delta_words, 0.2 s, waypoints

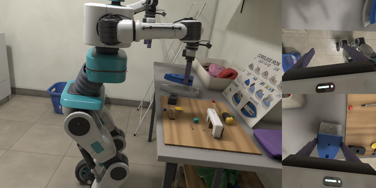R 292 363 1239, 0 100 0, -26 0 -97, 100. L 65 240 1529, 0 100 0, 13 0 -99, 128. Base. Camera 451, 4 36 93, 100 -10 0

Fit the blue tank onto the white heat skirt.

R down 2 tipaway 0 close 10 L right 0 B500500500
